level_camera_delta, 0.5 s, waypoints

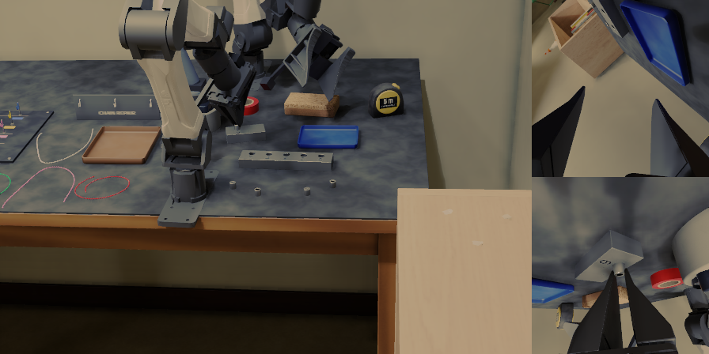R -100 750 1667, 34 82 47, -81 0 58, 11. L 67 698 1693, 28 27 -92, 69 60 39, 75. Camera 788, -2 47 88, 100 5 0

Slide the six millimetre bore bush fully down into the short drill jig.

R500504500499500500495
